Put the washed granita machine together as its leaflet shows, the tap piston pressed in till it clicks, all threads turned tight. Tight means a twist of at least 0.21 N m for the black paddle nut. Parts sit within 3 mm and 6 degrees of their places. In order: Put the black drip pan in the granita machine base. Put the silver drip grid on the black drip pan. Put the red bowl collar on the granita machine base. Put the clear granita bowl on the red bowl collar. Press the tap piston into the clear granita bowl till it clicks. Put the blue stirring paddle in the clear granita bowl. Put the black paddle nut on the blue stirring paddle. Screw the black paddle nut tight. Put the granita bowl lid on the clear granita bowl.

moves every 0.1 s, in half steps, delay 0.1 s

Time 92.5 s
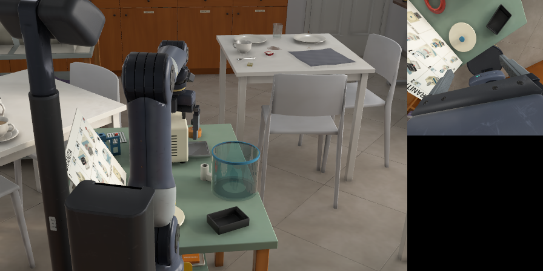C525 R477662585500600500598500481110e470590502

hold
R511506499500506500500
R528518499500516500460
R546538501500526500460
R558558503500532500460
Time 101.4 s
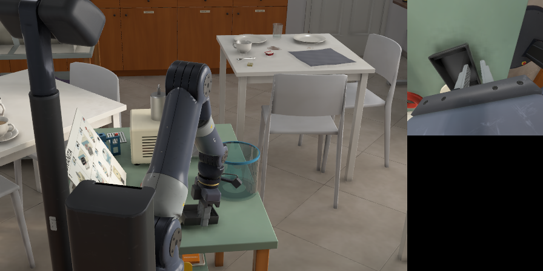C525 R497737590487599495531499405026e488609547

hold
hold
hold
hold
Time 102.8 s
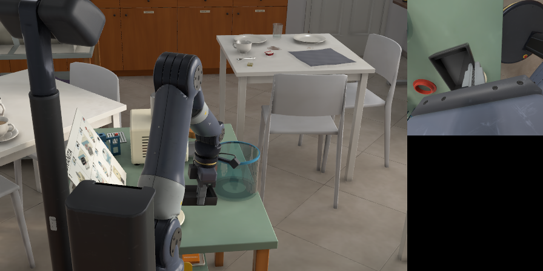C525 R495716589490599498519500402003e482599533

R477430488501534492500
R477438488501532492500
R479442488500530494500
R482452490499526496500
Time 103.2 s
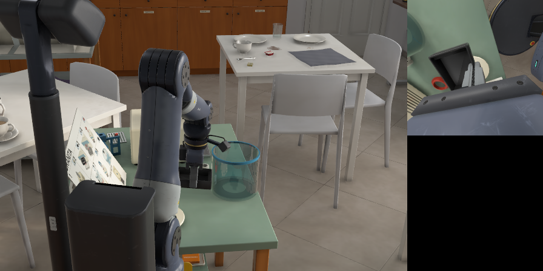C525 R490701587495600500495500400003e476593520

R485464493499520497500
R493480496499510497500
hold
R500498500500500500500
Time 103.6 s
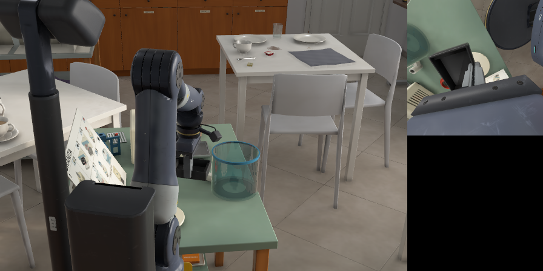C525 R486693585498600500480500402003e473592513

hold
hold
B499497503
B499492508
B498486514
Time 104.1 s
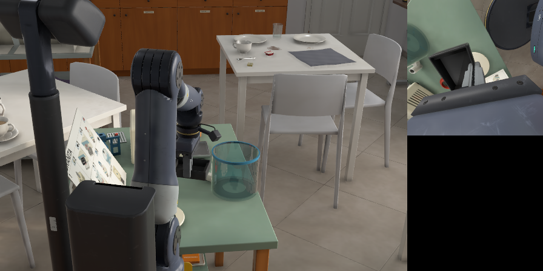C525 R486693585499600500481500402003e473592513

B497480519
B496475525
B495469530
R503500499 B495464536
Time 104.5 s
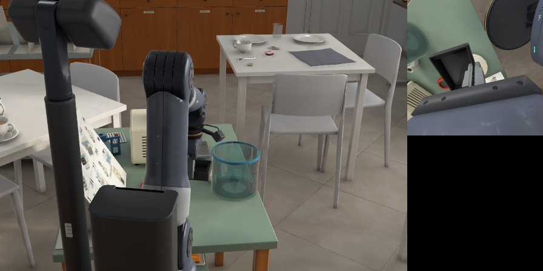C525 R488693583499600500487500401003e479592511

B494459541
B494454545
B493449550
B493446554
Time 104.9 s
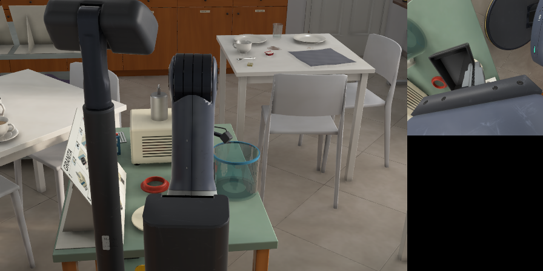C525 R492693580499600500498500400003e492592507

B493442557
B493438560
B492435564
B492432568
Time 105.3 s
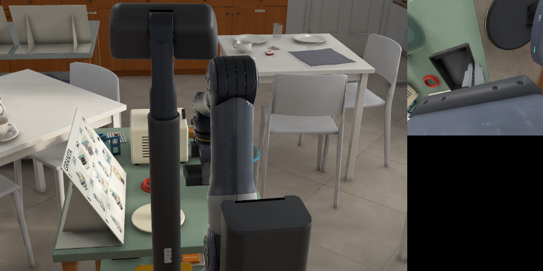C525 R500693575499600500517500402003e511592504

B492430569
B492428570
B492427571
B492426573
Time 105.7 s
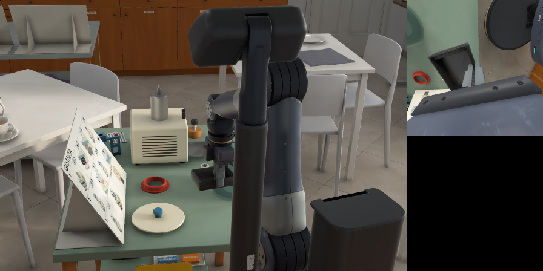C525 R509693572499600499538500407003e535592504

B492426573
B492427572
B492428571
B492428572
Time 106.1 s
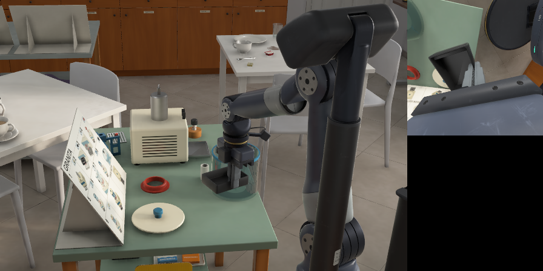C525 R519693571499600499557500418003e559592510

B492430569
B492433566
B492436563
B492437562
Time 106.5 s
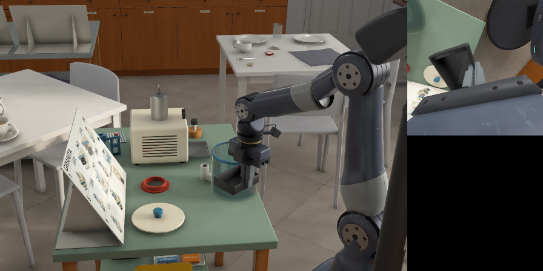C525 R529693571499600499573500431003e580592521

B493441558
B493445555
B494449550
B494454545
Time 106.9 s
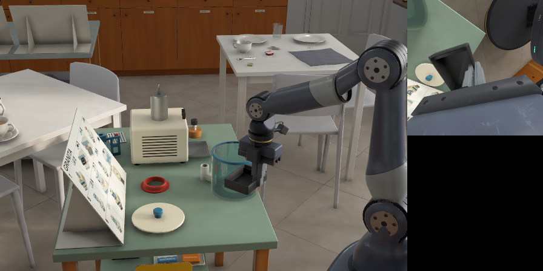C525 R536693574499600499583500445003e596592533

B494458541
B495464536
B496469531
B496474526
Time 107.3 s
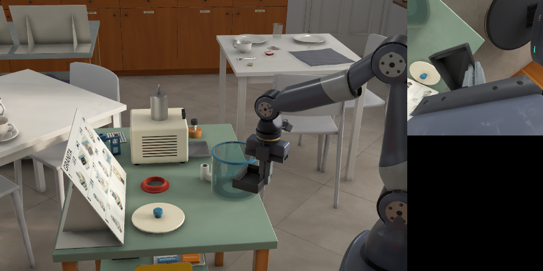C525 R541693576499600499589500454003e606592543

B496480520
B497486514
B499492508
hold
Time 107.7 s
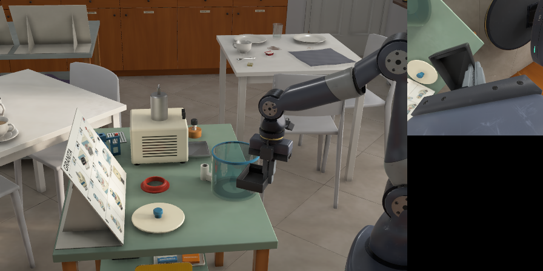C525 R544693577500600498592500460003e611592549

B502496502
B504490505
B508483509
B511476512
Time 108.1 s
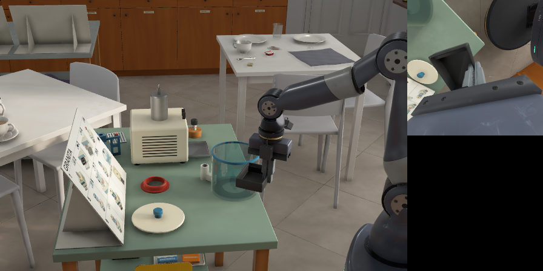C525 R543693578500600499592500461003e611592551

B514471515
B516466518
B518460521
B521455523
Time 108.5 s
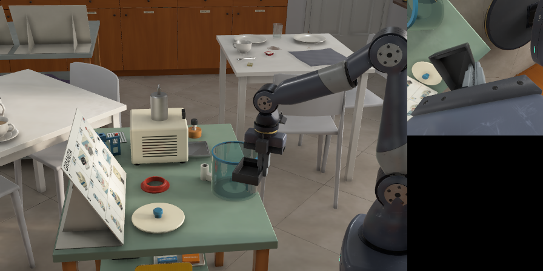C525 R540693589500600499594500466003e610592563

B523450526
B525447528
B527443530
B529440532
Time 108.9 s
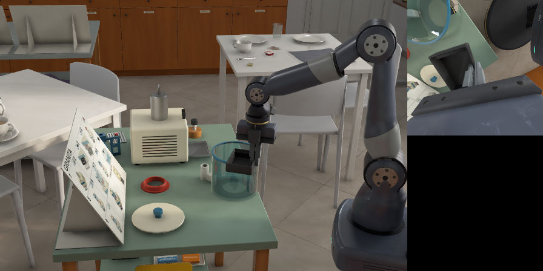C525 R535693605500600499596500473003e607592584

B530438532
B531436534
B531434535
B531434535
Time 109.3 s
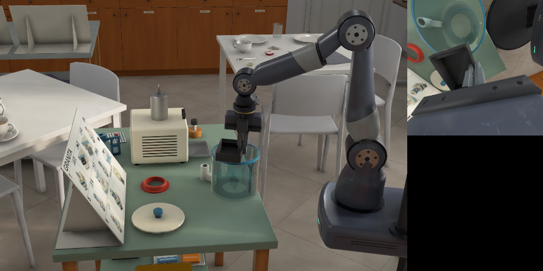C525 R528693622500600499598500482003e600592610

B532434535
B532435534
B531436533
B529438533
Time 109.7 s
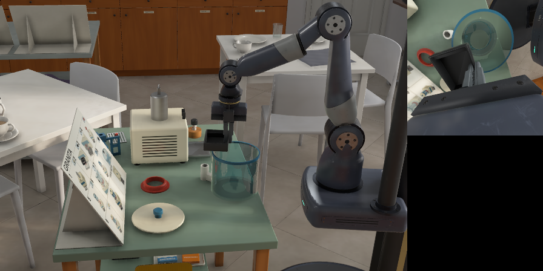C525 R517693643500600499600500493003e591592636

B528442531
B526445529
B524449527
B522453525
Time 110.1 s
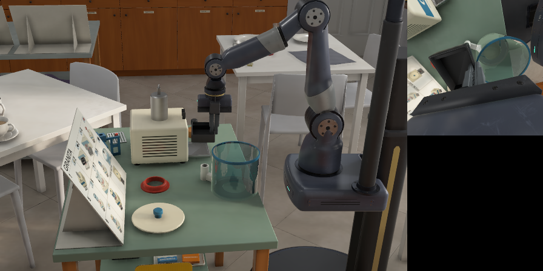C525 R506693659500600498600500503003e580592660

B520457522
B517463519
B514469516
B512474514
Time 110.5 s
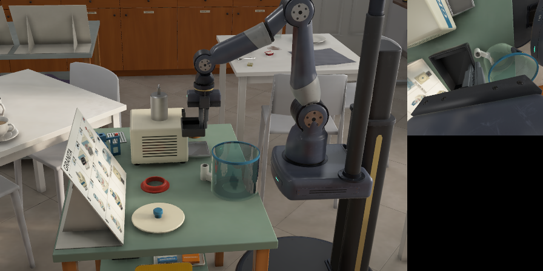C525 R498693669500600498600500509003e571592676

B509481510
B506487507
B503493503
hold
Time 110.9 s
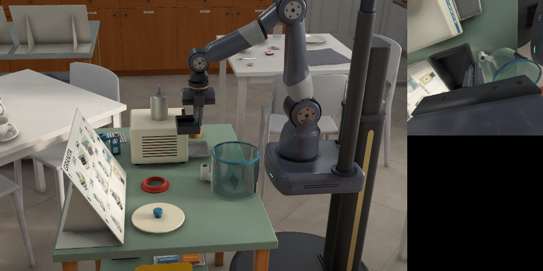C525 R494693674501600498599500512003e566592683

hold
R502494501
R502474507
R504452520
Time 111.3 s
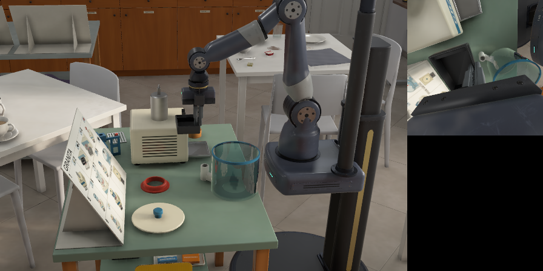C525 R494692674501600499599500512003e566592684

R510440544
R515440567
R518446584
R519462593
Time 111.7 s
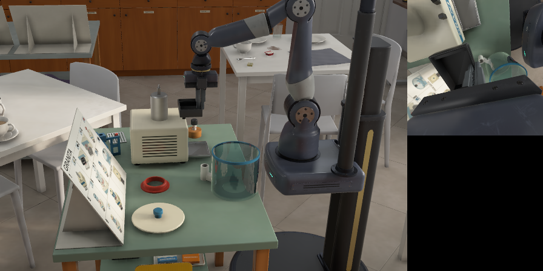C525 R496680685500600498599500512003e574591686

R520478598
R520494598
R518524591
R515556579
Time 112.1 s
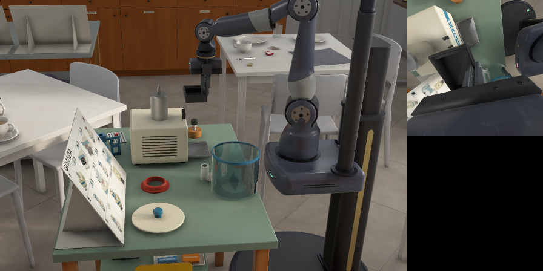C525 R500676705500600498599500512003e578590687

R513580561
R510590544
R507600530
R505600523
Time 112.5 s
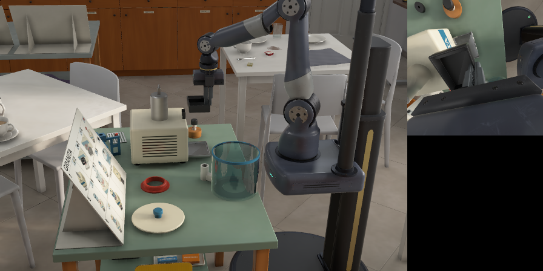C525 R502694717501600498599500512003e571591691

R503602516
R502602511
R502598507
R503592503
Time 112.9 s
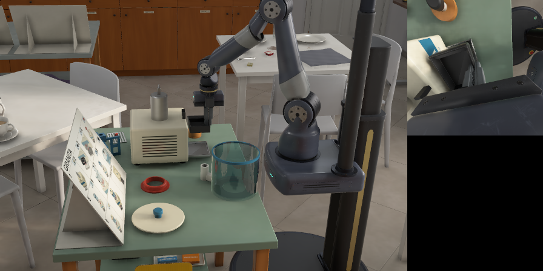C525 R503716721501600498599500512003e558595698

R502578501
R502556501
R502528501
hold
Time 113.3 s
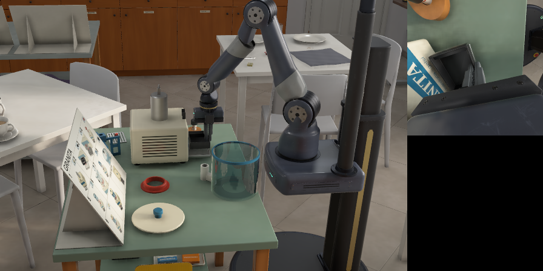C525 R503730721501600498599500512003e545601703

hold
hold
R499500497501500503500
R498502493502500505500
R497502490506500508500
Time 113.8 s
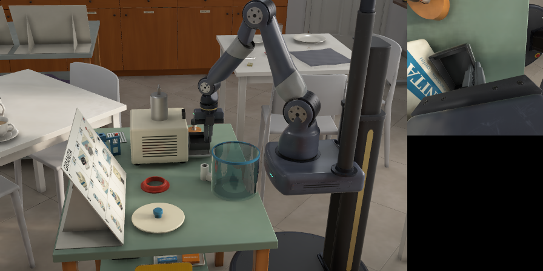C525 R503732721499600499599501512003e545601704

R496502492505500510500
R496502492505498510500
R495504490505498510500
R496506492
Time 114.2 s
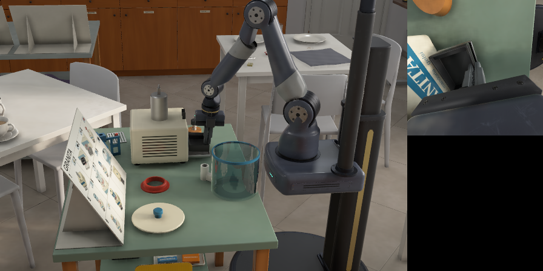C525 R502733719492600503599507513003e545600702

R501508498
R505506498
R508502494
R511500493
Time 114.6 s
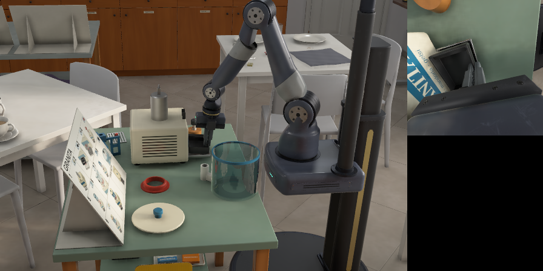C525 R502734718491599504599509513003e545601702

R508500494499500497500
R506504494496500492500
R506506496491498489500
R506506496490498486500
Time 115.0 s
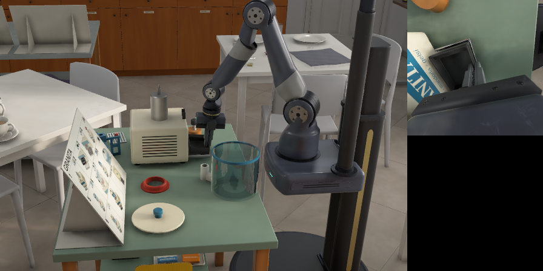C525 R502734717493600503599507512003e545601701

R503508497494500487500
R503510499496500492500
R500510500498500495500
R500506500
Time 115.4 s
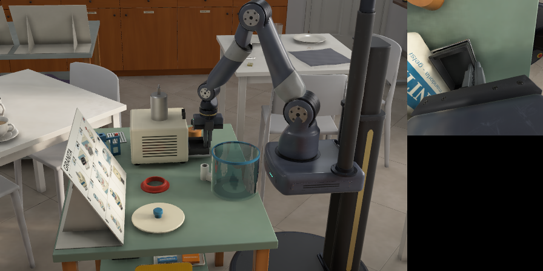C525 R502736718499600499599501512003e541603703

hold
hold
R500500500498500499515
hold
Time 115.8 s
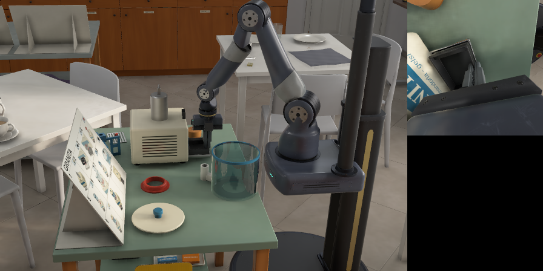C525 R502736717500600499599500512003e540604704

hold
R502500501
hold
hold
R500466500
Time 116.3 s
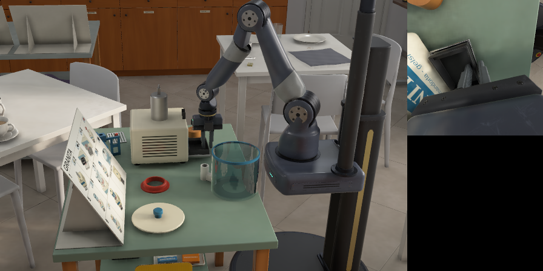C525 R502737718501600498599500512018e540604704

R500430500500500500520
R497400501499498502500
R493384502499496502500
R489378502497492501500
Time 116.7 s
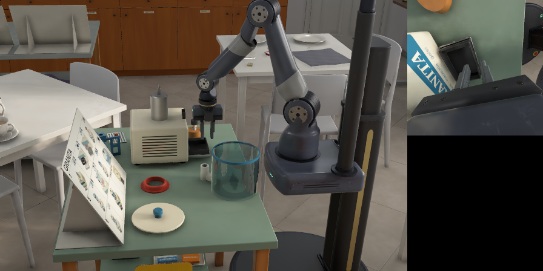C525 R502723718500600498599500513030e550598700

R481376506497486503500
R470380509496480505500
R458384513497474508500
R439392517495464513500
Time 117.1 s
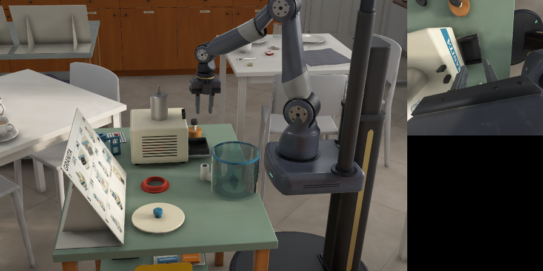C525 R498697719497600496597504522038e565592694

R421406522494452517500
R408434528495442520500
R401462530496438524500
R399486529499438527500
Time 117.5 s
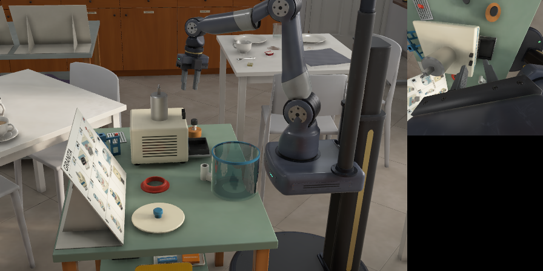C525 R482677723488599491583515553038e563593696

R399504529501438528500
R402518526504438527500
R404528528507438530500
R404536528508440532500
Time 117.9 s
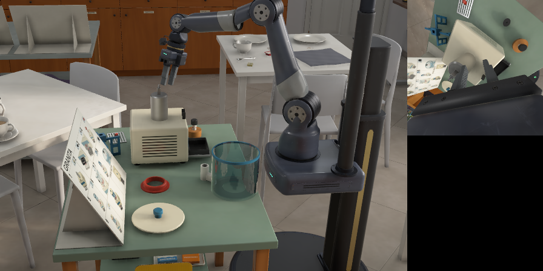C525 R460677729475595482546528584038e548599704

R404544528510440533500
R402550528512442534500
R402556528513444536500
R402566528515448537500
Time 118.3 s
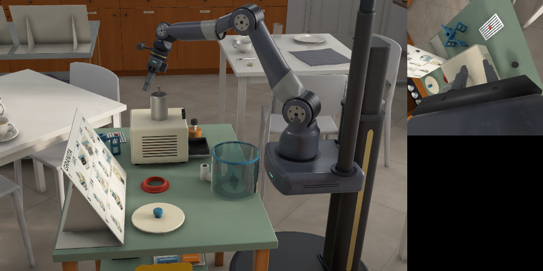C525 R439686735464590474498527596038e534611713

R406574527515454537500
R415586526514460534500
R425598523511468529500
R441608518509476522500
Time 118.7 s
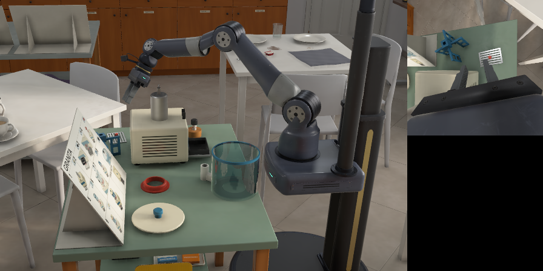C525 R419701741452582468459512590038e519629722

R458610513509484518500
R477590507504492512500
R490570503
R499536502501500503500
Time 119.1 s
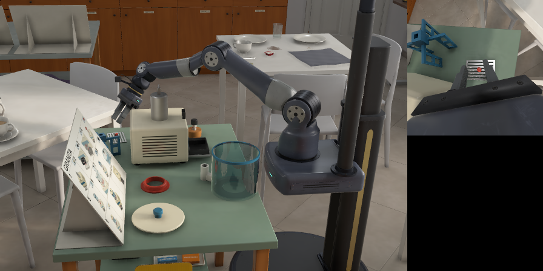C525 R409723743447577465446501584038e511648727

hold
R503500499
hold
hold
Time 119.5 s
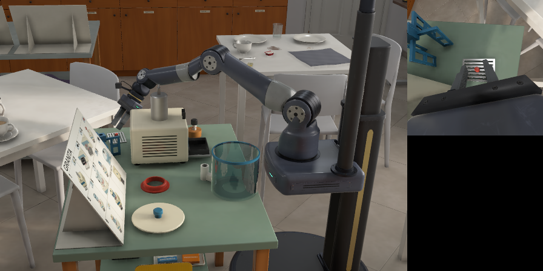C525 R409728744446577465446500584038e510650727

hold
R499510497500504500500
R498524495
R498532493500504500500
R499532497
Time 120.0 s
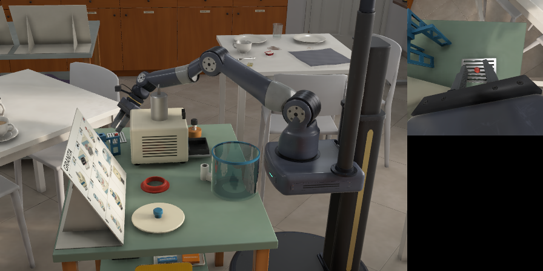C525 R408732743445577466447500585038e509651727

R501528498
R502522501
R502510501
hold
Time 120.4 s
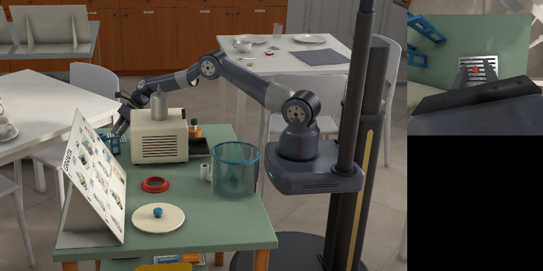C525 R408737743445577467448500586038e508655727

R503498499
R503498499500500500462
hold
hold
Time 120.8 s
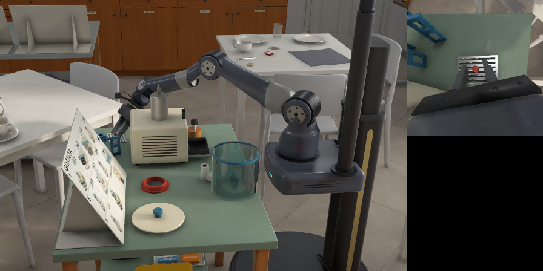C525 R408738743445577467448500586036e508655727

hold
hold
hold
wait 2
R503468499
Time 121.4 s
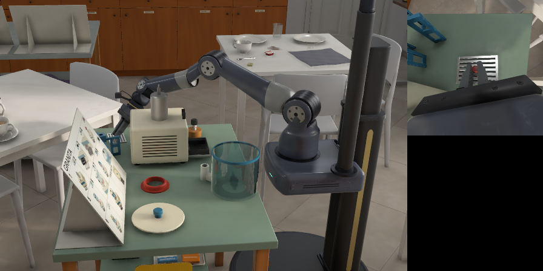C525 R408738743445577467448500586012e508655727

R503436499
R504404499
R507394498
R510384497
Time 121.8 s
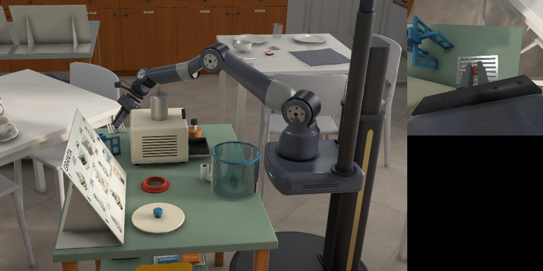C525 R409723743445577467448500586012e510648726

R515386494
R520388492498502499500
R526386492
R530390491500502500500
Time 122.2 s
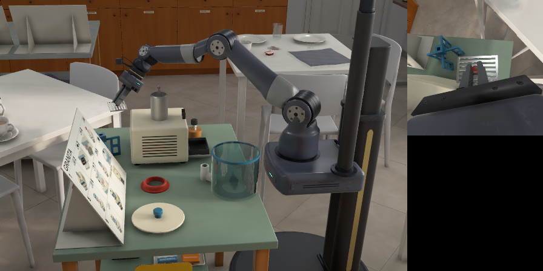C525 R412699742445577467449501586012e516634723

R535392489
R543396485500502500500
R552398484
R562402479500502500500
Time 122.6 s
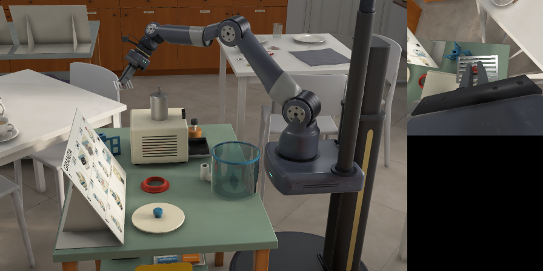C525 R420676739444577468451500587012e525621719

R569412477500504500500
R577420473500504500500
R586430472501504498500
R593442470501504498500
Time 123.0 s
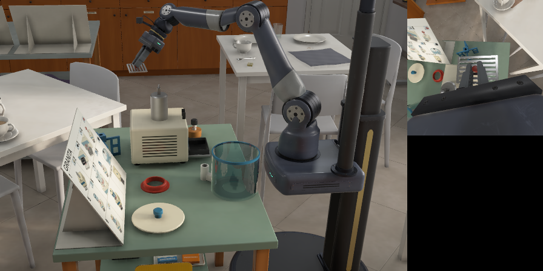C525 R435658734443576470453500588012e540606712

R599452468500504500500
R602466467500506500500
R605480466500506500500
R607502465501504498500
